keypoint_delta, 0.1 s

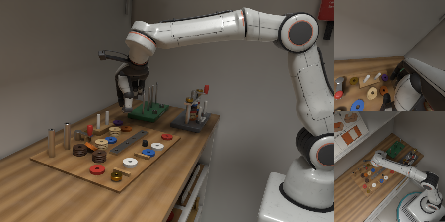R -124 321 951, 0 100 0, -32 0 95, 30, tips 23 31 156, 23 102 157, 9 62 105, -14 57 94, -31 56 84. Base. Camera 1276, 3 31 95, 100 -9 0

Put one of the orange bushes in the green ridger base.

R507527512493500499507500502t500500500i500500500m500500500r500500500l500500500 B500500500
